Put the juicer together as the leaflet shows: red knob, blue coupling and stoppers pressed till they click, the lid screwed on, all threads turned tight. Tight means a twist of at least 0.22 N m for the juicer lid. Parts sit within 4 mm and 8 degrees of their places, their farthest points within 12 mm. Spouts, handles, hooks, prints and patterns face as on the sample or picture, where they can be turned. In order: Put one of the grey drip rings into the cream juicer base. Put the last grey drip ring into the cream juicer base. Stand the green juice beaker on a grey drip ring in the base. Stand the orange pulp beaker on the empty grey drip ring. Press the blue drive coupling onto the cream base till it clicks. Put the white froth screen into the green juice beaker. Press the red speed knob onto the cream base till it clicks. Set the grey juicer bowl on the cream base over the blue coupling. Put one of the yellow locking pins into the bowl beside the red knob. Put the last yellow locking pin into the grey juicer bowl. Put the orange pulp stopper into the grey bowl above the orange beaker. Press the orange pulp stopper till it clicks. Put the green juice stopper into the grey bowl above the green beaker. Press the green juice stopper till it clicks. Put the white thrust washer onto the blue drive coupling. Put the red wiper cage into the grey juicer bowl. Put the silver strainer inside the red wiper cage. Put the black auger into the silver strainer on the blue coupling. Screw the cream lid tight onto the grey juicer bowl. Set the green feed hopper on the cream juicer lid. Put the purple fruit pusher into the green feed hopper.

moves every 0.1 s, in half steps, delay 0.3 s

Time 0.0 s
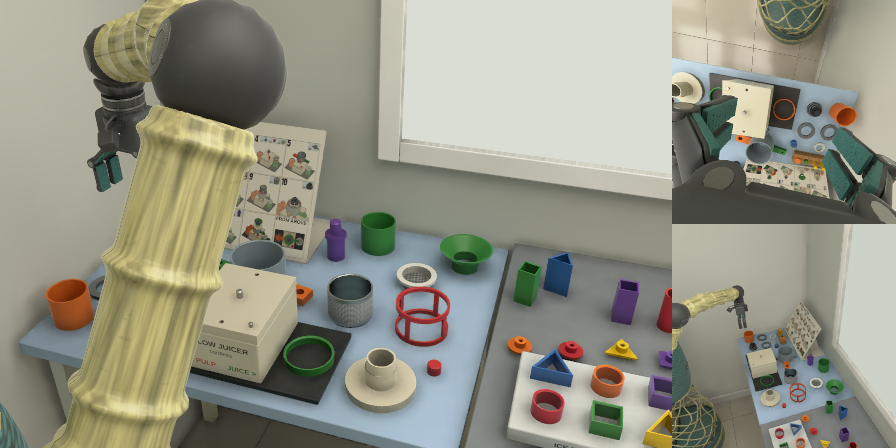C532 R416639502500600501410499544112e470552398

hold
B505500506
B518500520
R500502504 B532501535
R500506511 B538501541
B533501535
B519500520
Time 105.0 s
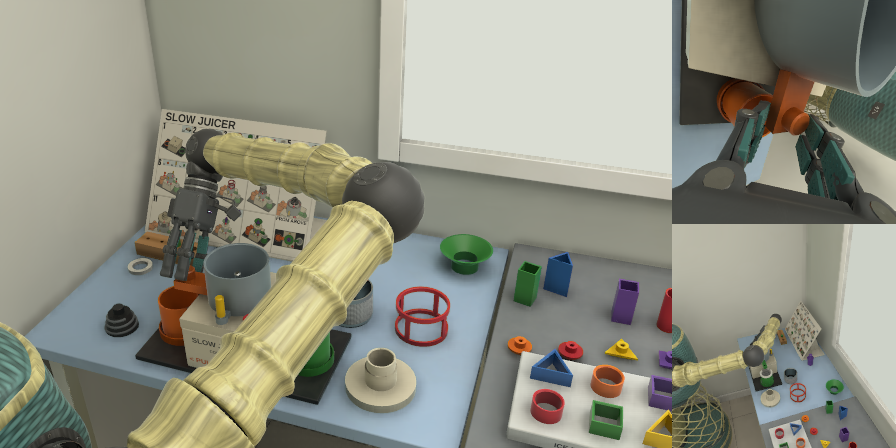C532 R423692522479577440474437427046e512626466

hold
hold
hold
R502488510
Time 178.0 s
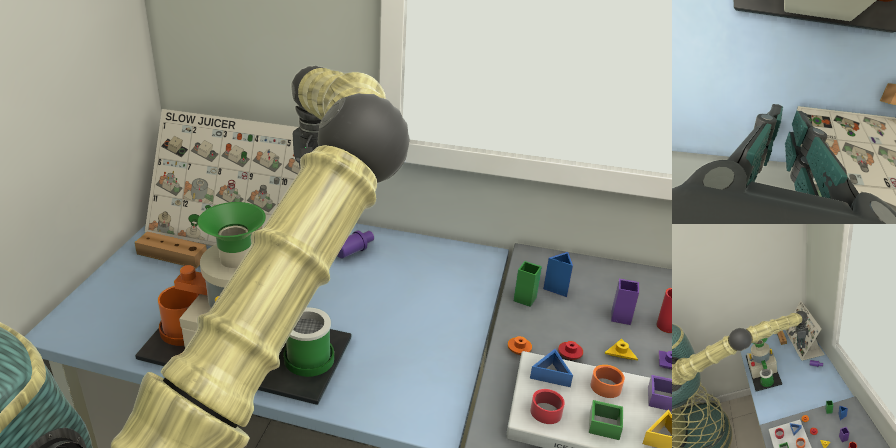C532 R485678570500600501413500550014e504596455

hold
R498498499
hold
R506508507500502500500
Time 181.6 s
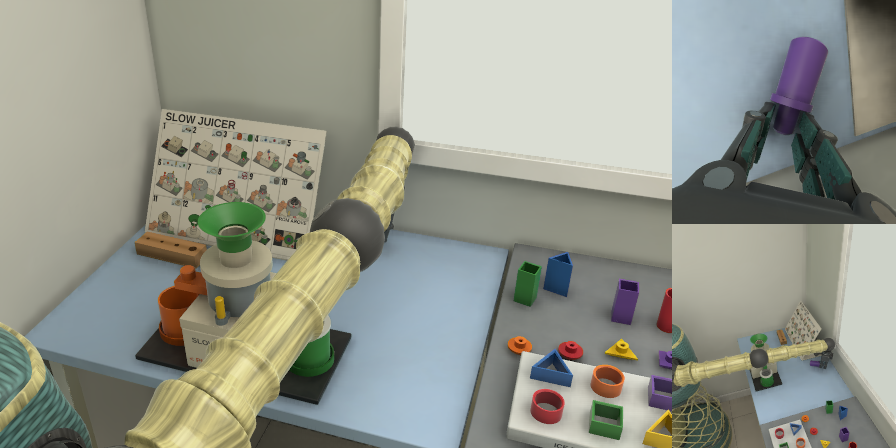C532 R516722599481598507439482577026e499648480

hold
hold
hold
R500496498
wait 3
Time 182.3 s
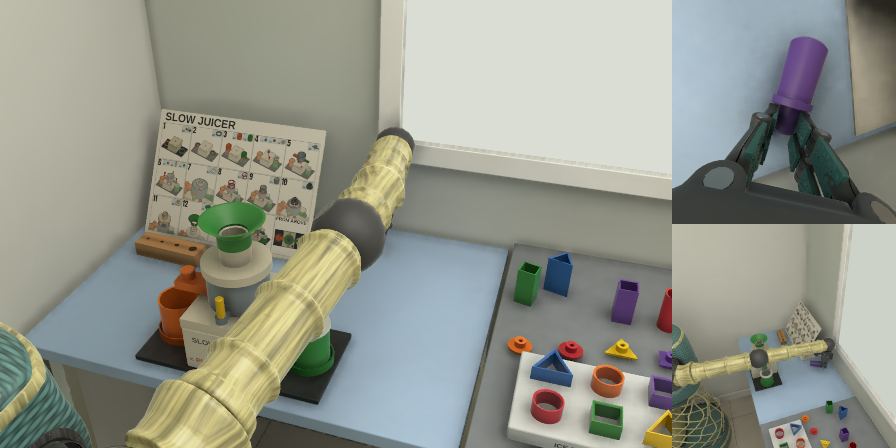C532 R516722599481598507439482577024e500648480

R498480500
R498462499500498500500
R495460495503488495500
R494472493506476492500e518466481
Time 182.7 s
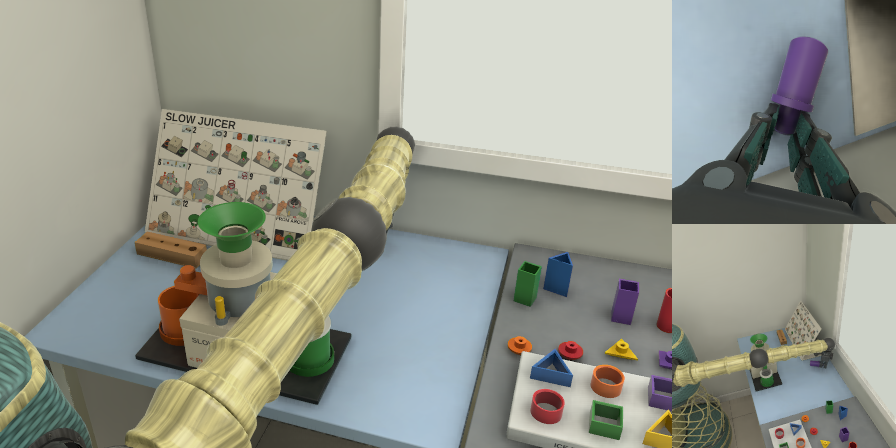C532 R517722599481598507439482577024e500647479

R494478493510468489500
R496482493510466491500
R492482492512466491500
R490484492512466491500
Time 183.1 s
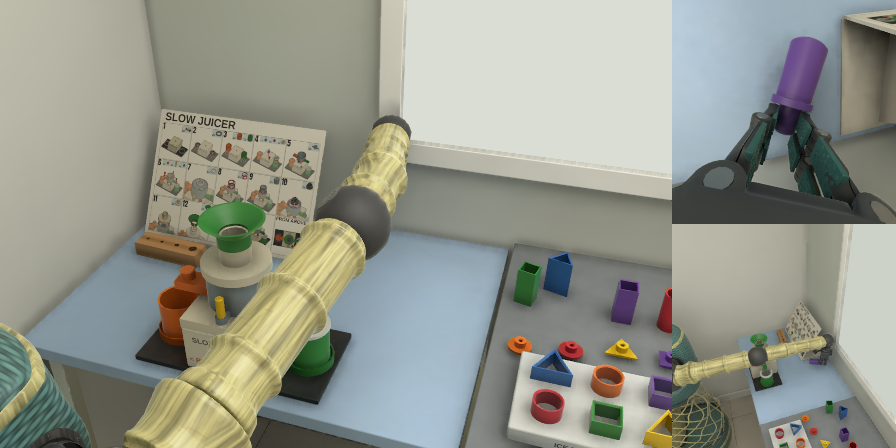C532 R516714599484598509430483569024e502641477

R494484491513464493500
R494484491513464495500
R492484494515466494500
R492484494515466494500e534486471
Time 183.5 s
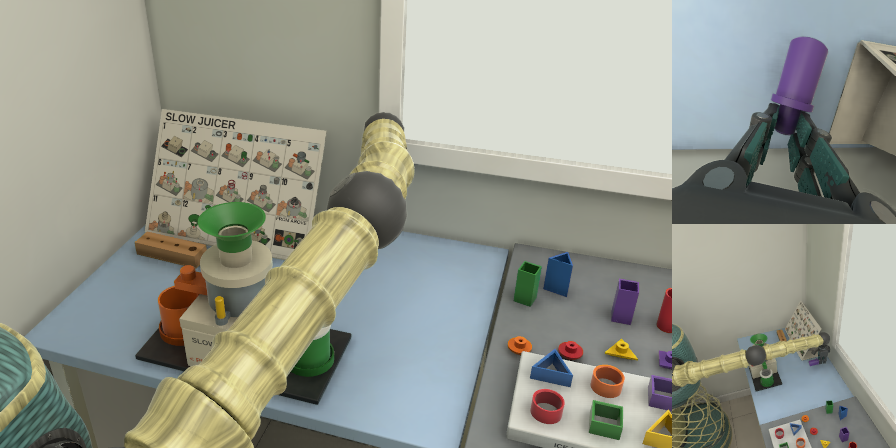C532 R514711597489598514413483547024e506633472

R492484494516464496500e536492470
R494486491516464498500
R492486492514466498500
R490486492515466500500
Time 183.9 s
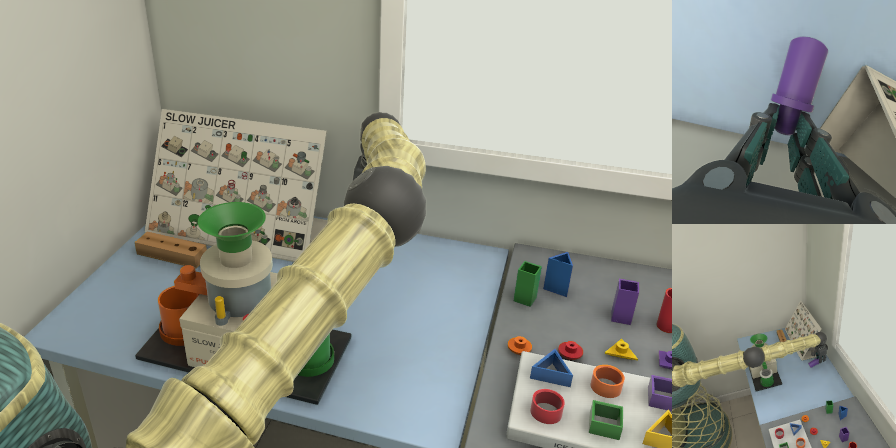C532 R513708595489597522403484520024e513627466

R490488492515466500500
R491488490517464502500
R491490490517464502500
R489490490516464504500
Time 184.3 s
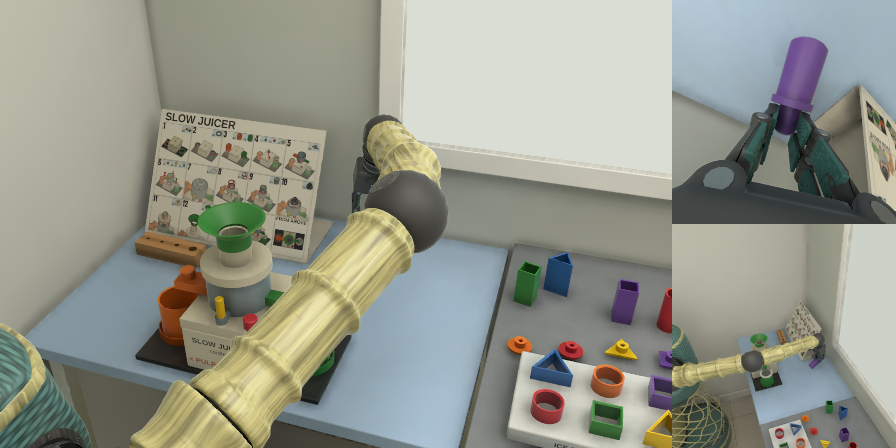C532 R511705594483594529401485493024e519626460

R490492492514466505500
R489494490516466506500
R489494490518468508500e537540474
R492494492521470511500
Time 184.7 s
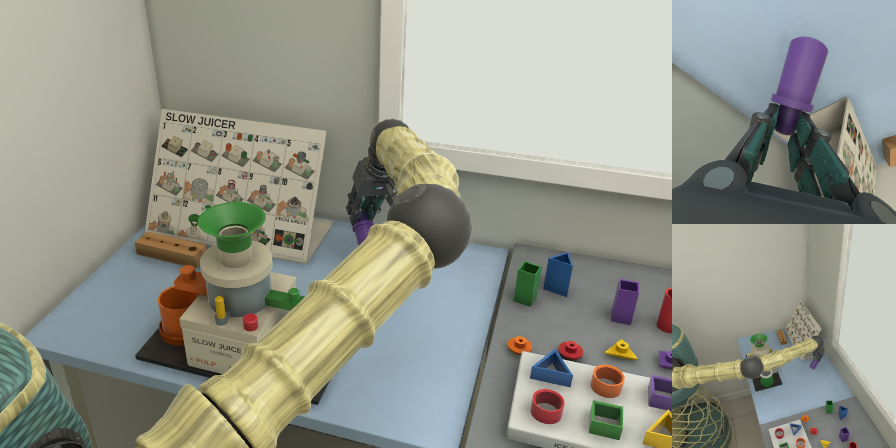C532 R509703592473590534407486465024e526628455

R490498492524472514500
R490498492525474516500
R490496492523476517500
R490496492523474517500
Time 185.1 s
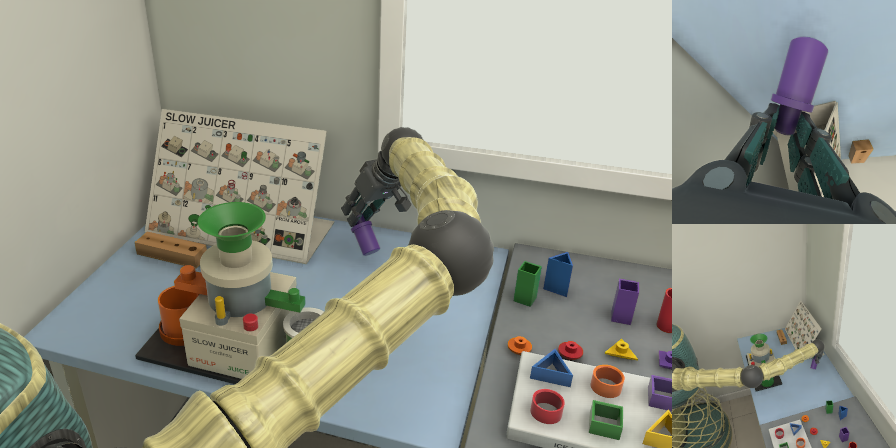C532 R507702590459583539419488443024e534636449

R489498490523474519500
R489500490522474521500
R489500490520474522500
R487500491520474522500
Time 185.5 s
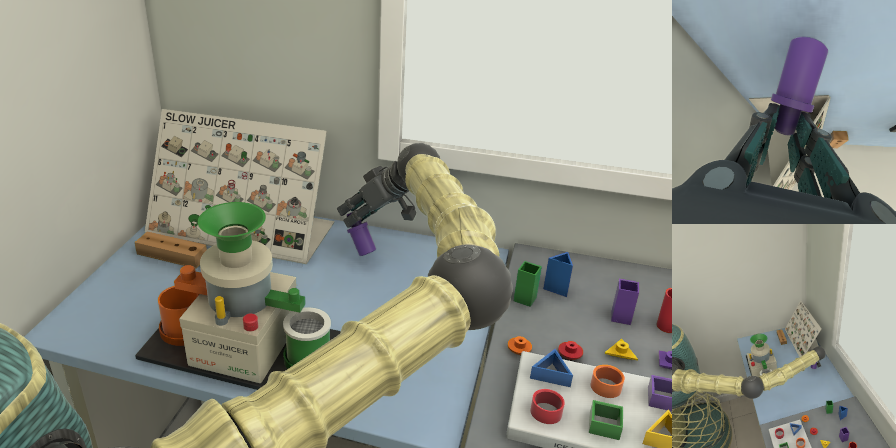C532 R505702588442569543433490426024e540647444

R489500490518474522500
R489502490519474524500
R487502491517474525500
R487504491515474525500
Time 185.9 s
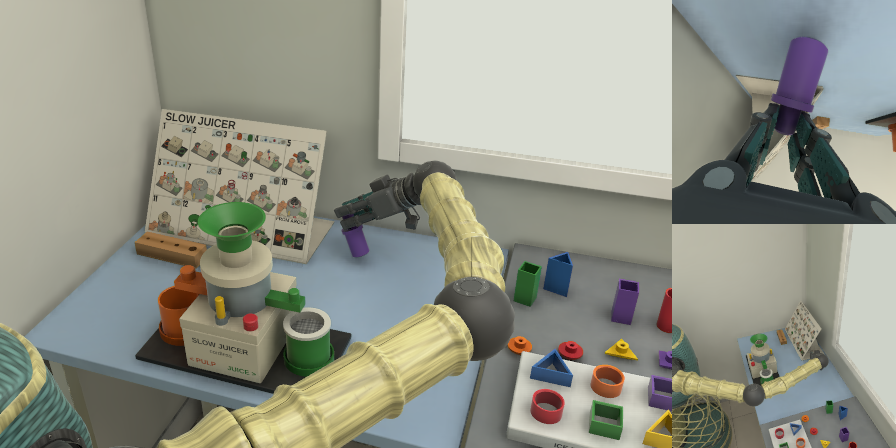C532 R503702586425553540450494414024e542660443

R489502488513474526500
R487502489513474526500
R489502490510478522500
R490502494506482517500
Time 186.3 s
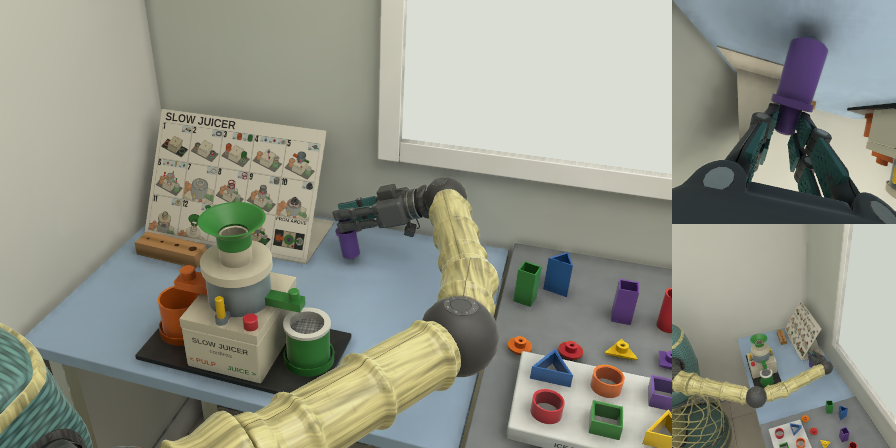C532 R501702584410533529468497405024e539671448

R495500495502490510500
hold
hold
hold
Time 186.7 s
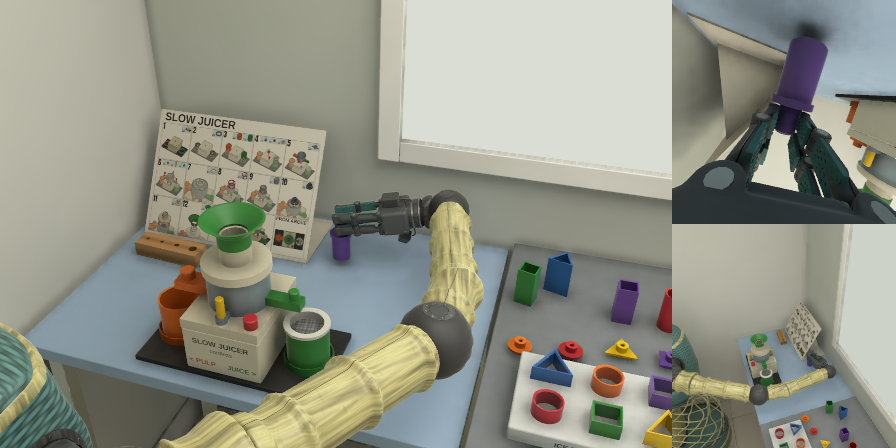C532 R500703582403519518482500402024e532679455

hold
R498500500502500500500
R498502500
R498506500
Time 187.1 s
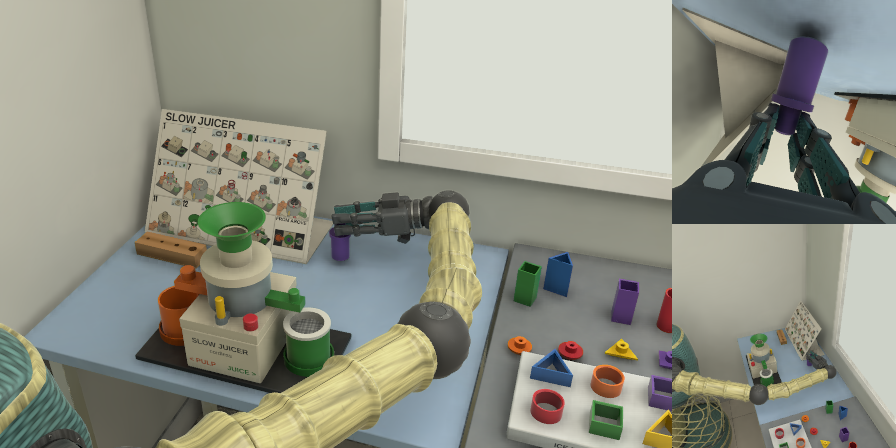C532 R499703582403517516483500401024e531680456

R498508500
R498510500
R500512500
R500512498
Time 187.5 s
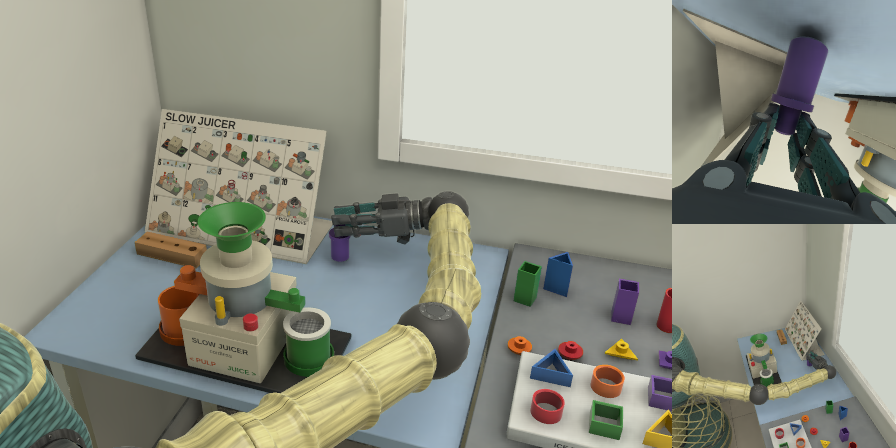C532 R499704582403517516484501401024e530680456

R498510499
hold
R498498500
hold
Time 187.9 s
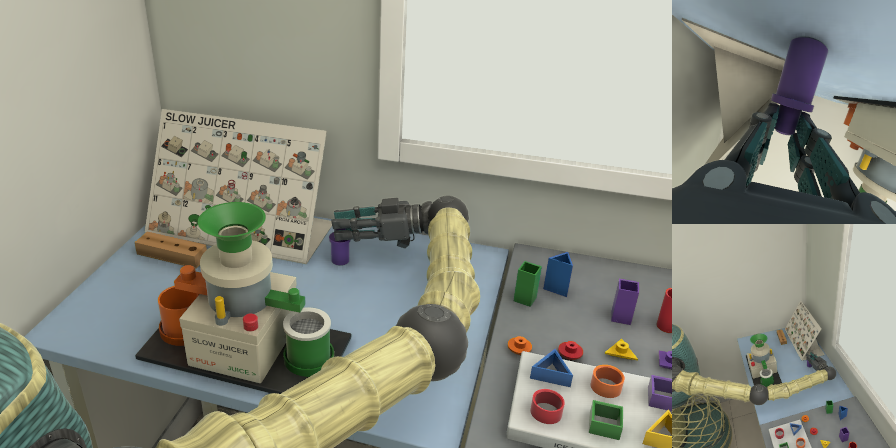C532 R499706582403517516483501401024e530682456

hold
hold
hold
hold
R500500500500500500517
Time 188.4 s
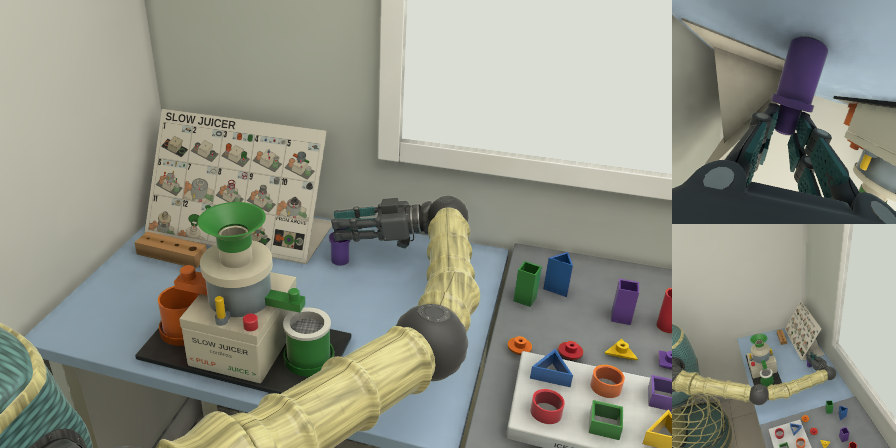C532 R499706582403517516483501401024e530682456

hold
hold
R498498499
hold
hold
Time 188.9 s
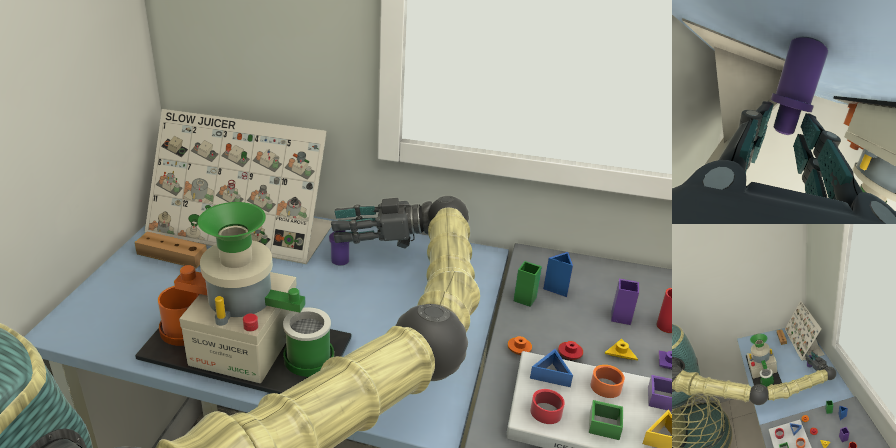C532 R499706582403517516483501401042e530682456

hold
R498494500498500490500
R498490500497500480500
R496486501495500472500
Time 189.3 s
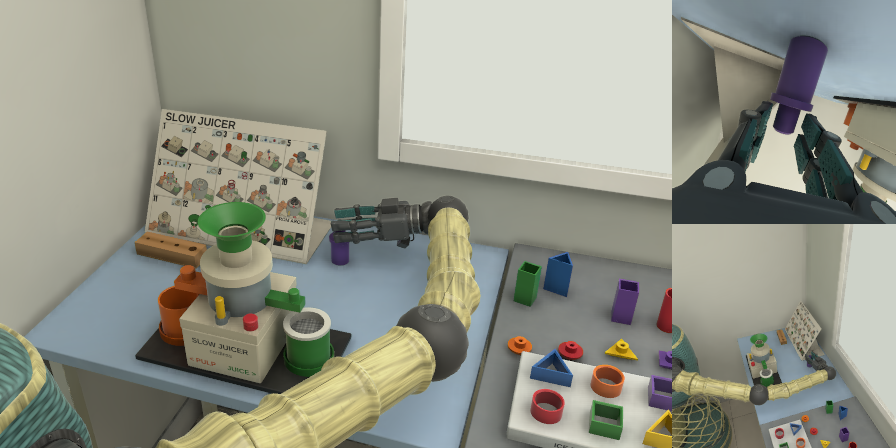C532 R499706582403517516483501401041e530682456

R496490501494500467500
R498492500495500464500
R498492500494500462500
R498492500493500463500
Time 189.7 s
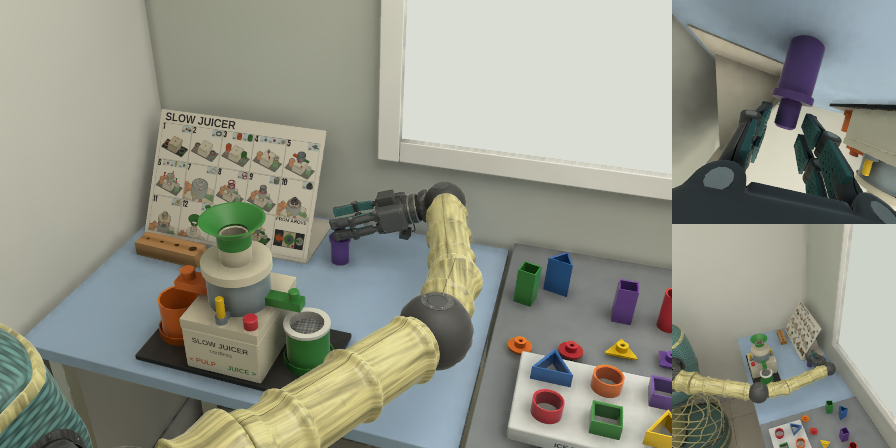C532 R499704582407532516484500401041e531676456

R498492500493500463500
R498492500494500462500
R498490500495500464500
R498492499495500464500e491448504
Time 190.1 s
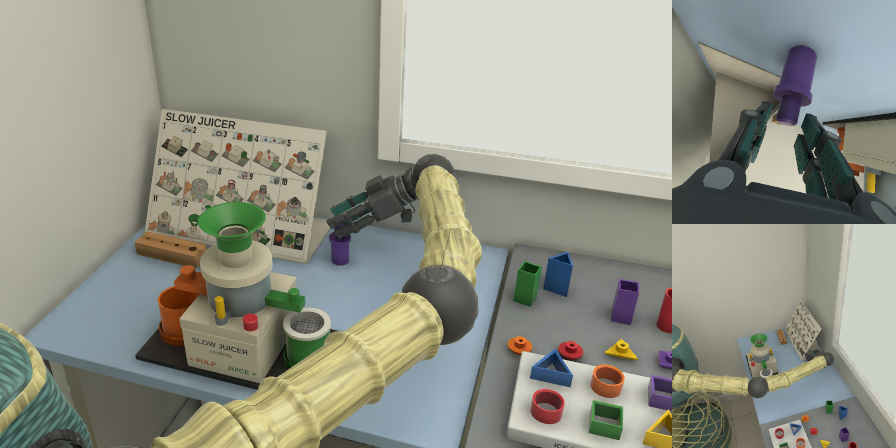C532 R498703583419557513483500401041e532663456

R498492500493500463500e485452506
R498490500493500463500
R498490500494500462500
R500492500494500462500
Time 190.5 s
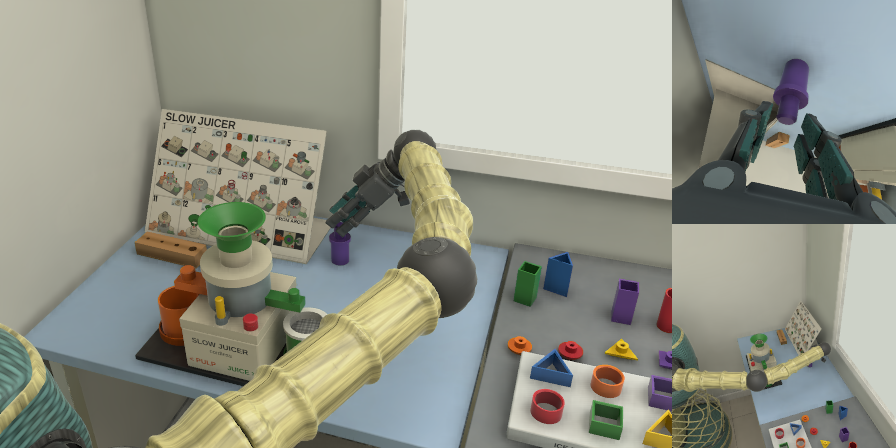C532 R498702583437577511483500401041e531651456

R500490500493500465500
R498490500493500465500
R498492500494500462500
R498492500494500462500
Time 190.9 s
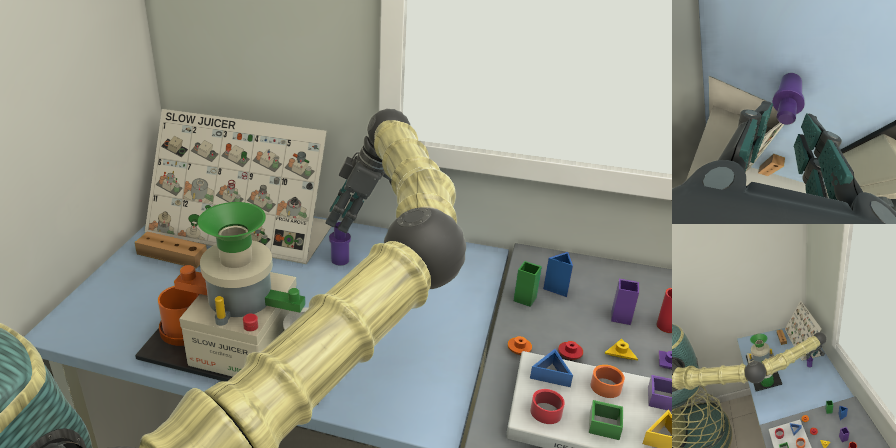C532 R498700583457590508483500401041e526640459

R498494500493500465500e463464516
R500496500494500469500
R500498500496500476500
R500496500498500486500
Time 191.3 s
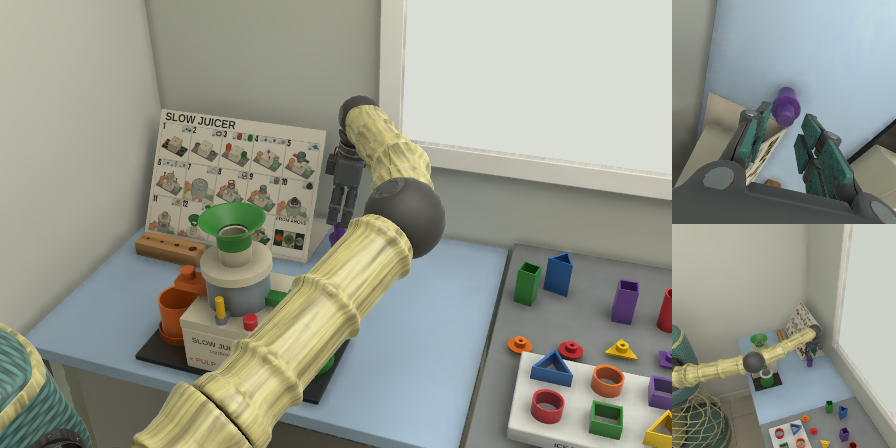C532 R498698583486599503483500401041e519630462

hold
hold
hold
R496514499
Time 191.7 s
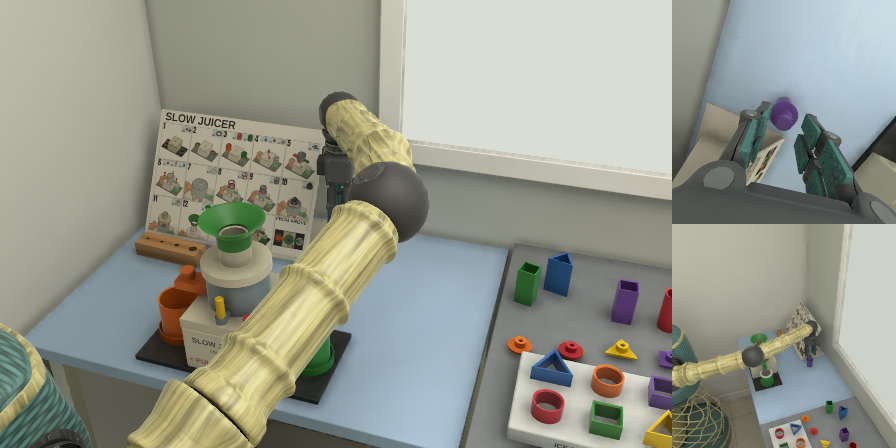C532 R498698583500600500483500401041e513625464

R492530500
R494538501
R498534500
R500520498
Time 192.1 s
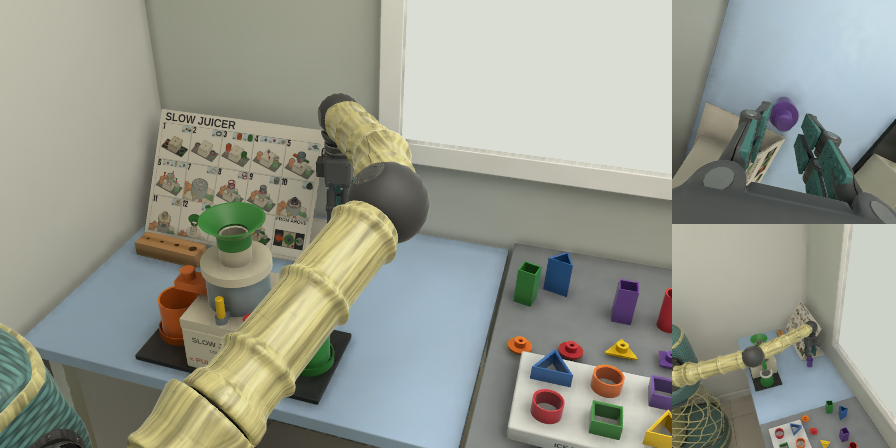C532 R498700583500600500483500401041e513625465

hold
hold
R500498500500500500475
hold
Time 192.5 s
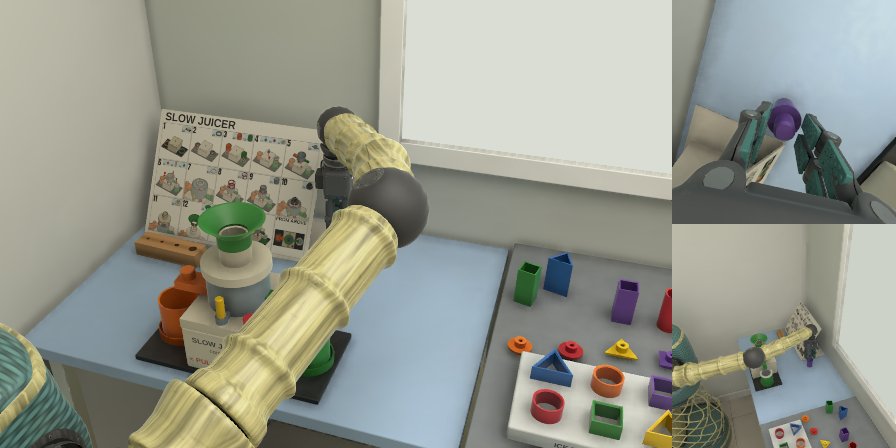C532 R497706583500600500483500401041e513628466

hold
hold
R498500500
R498500500500500500493
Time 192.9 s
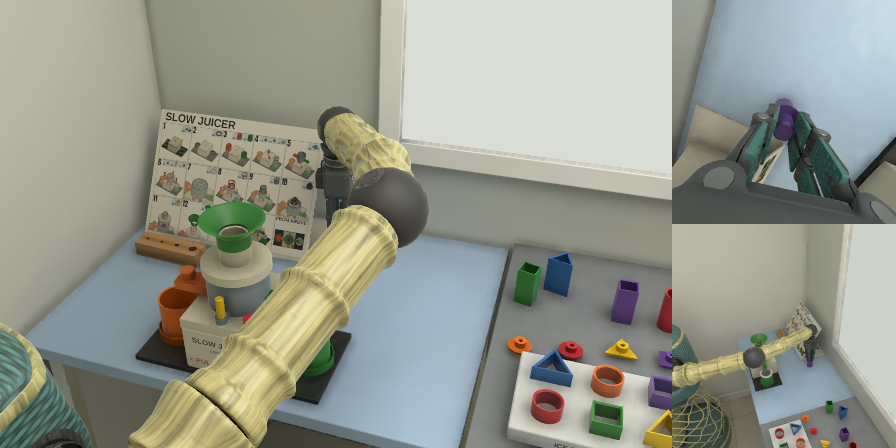C532 R497706583500600500483500401023e513628466

hold
R500500500500500500504
hold
hold
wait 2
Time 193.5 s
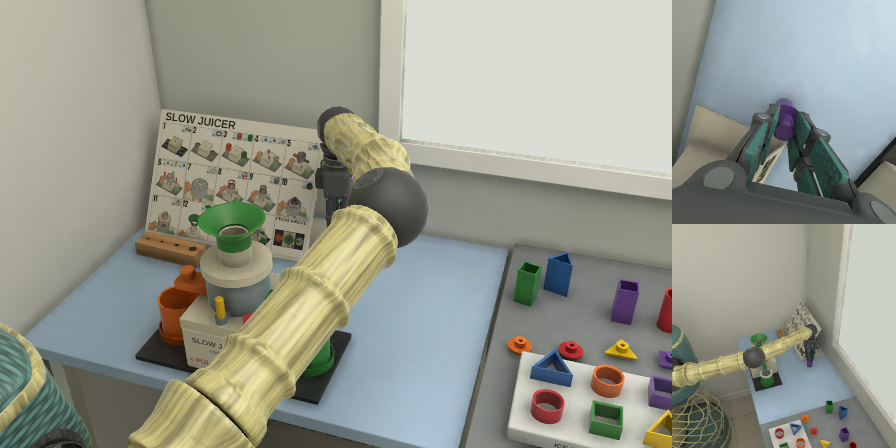C532 R497706583500600500483500401023e513628466

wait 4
R498484499e503500497
R494464493
R483438473
R470420456
R463414445e522442455
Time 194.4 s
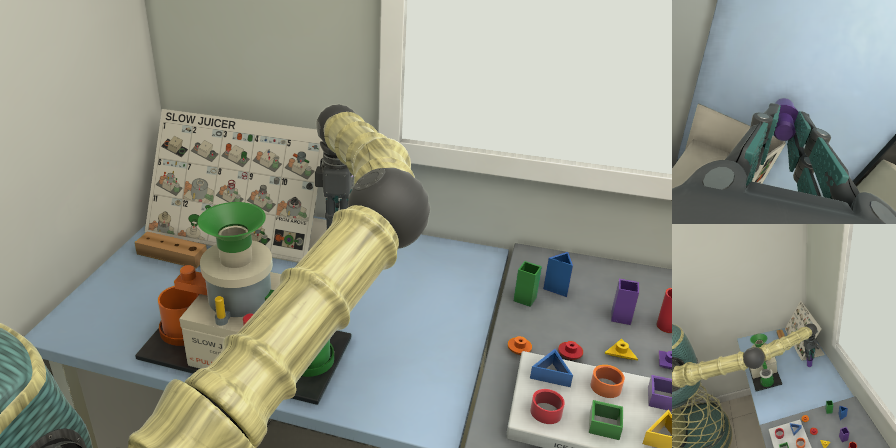C532 R497704583500600500483500401023e514628465

R463416443e521446453
R463416443e515446455
R462414442e511446456
R460414442e509448456
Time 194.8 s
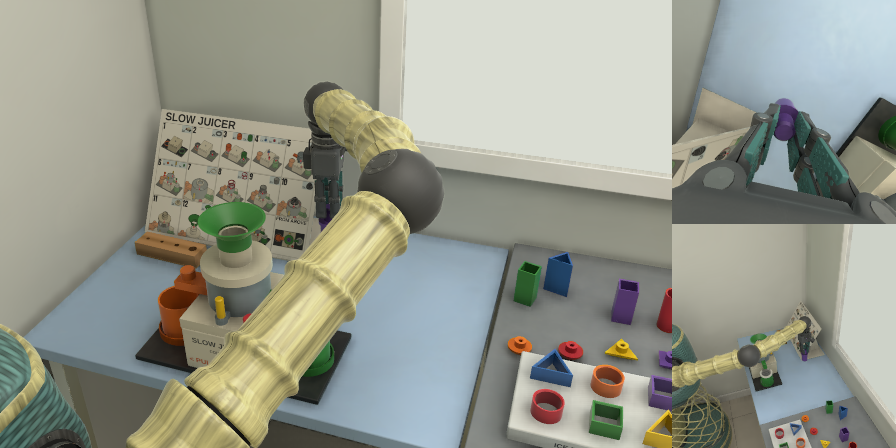C532 R491687573501600501483501401023e517617458

R462414442e508450457
R463414443e504452458
R462414441e502452458
R461414444e500454461
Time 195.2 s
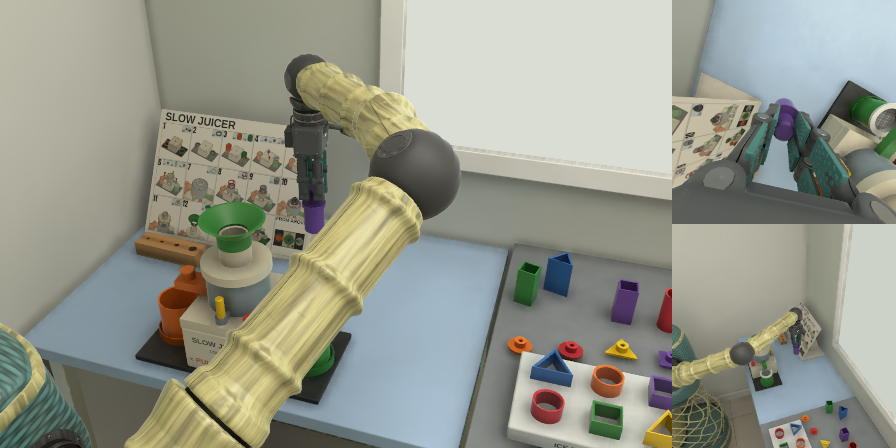C532 R483669561501600501483501401023e520605448

R461414444e498456461
R463414443e496458462
R462414442e494458460
R457420439e494460460
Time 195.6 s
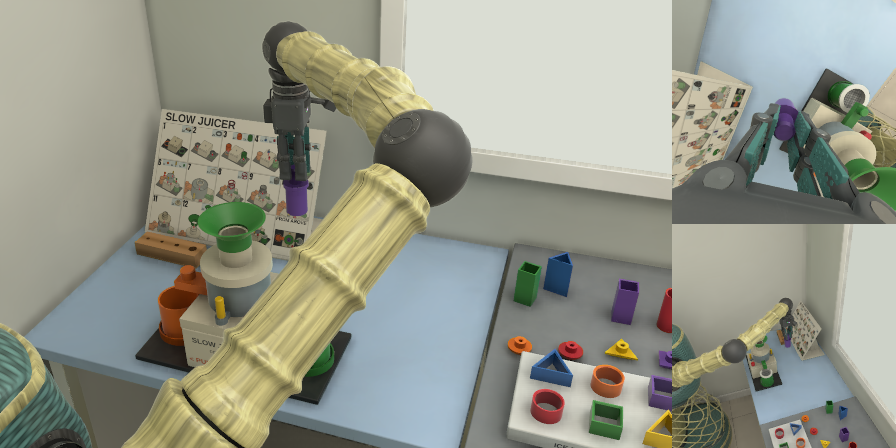C532 R475651549500600501483501401023e521595438

R454428433e495462458
R450444424e501466454
R446462417e505472453
R443486413e509478454
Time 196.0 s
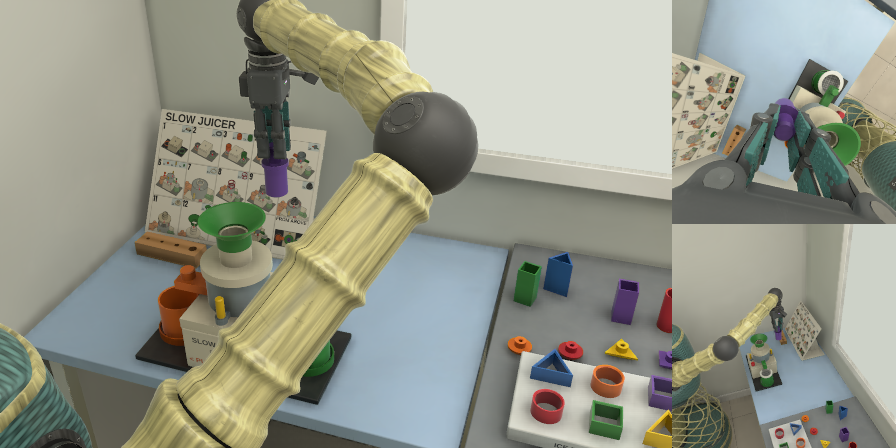C532 R467634536500600501483501401023e520586429

R446504417e510486460
R458514434
R473514457
R485508481
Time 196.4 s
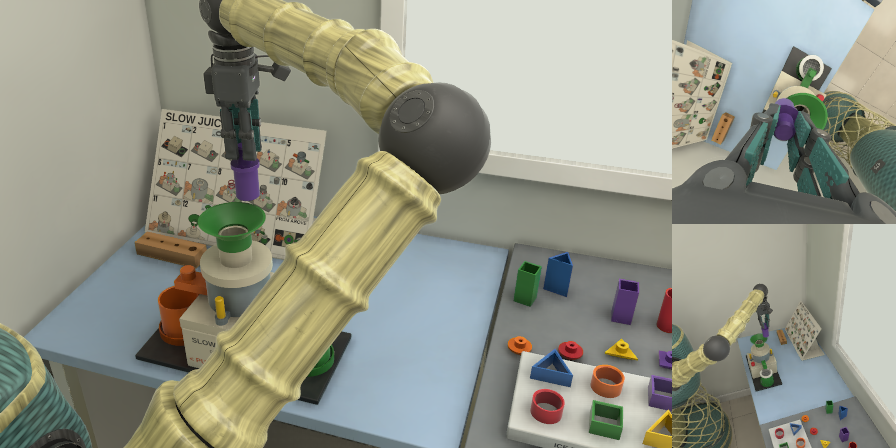C532 R455628518501600501483501401023e521579419

hold
R498500500
hold
R500502500
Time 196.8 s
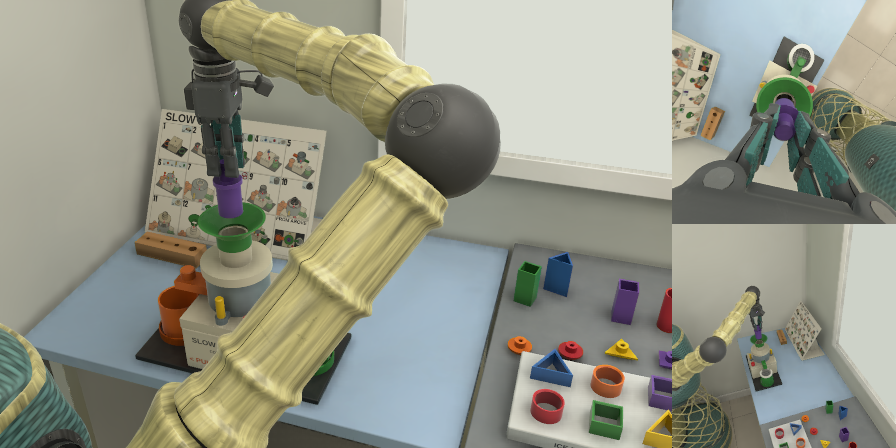C532 R450630510500600500483500401023e523578414

R500514500
R500530498
R500544498
R500548498e514518507
R502544500
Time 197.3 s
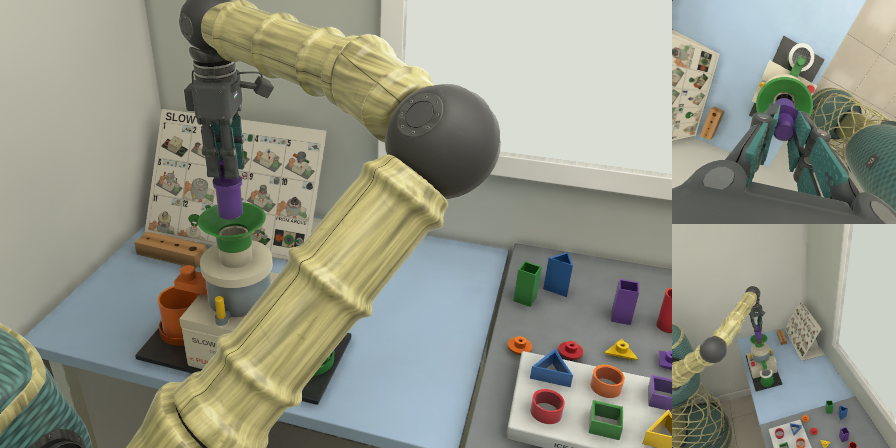C532 R450631510500600500483500401023e523578415

R500542500
R498548500
R498554499
R500550500e511518510
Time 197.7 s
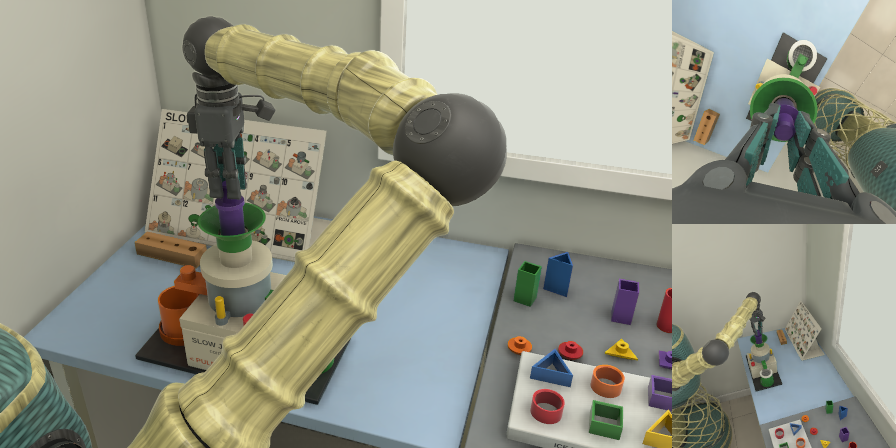C532 R451641510500600500483500401023e525581416

R500538500
R500520500
hold
R498500499
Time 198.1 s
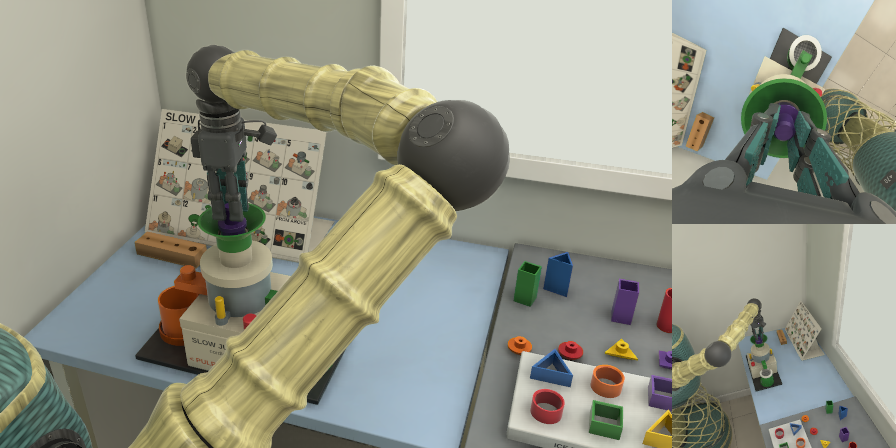C532 R451652510500600500483500401023e527584418

hold
R500500500500500500511
hold
hold
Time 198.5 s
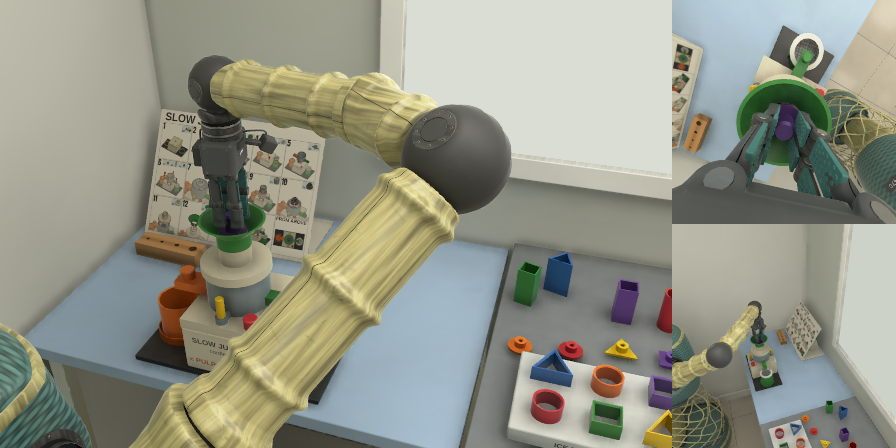C532 R450654510500600500483500401023e527585418

hold
hold
hold
R498482500
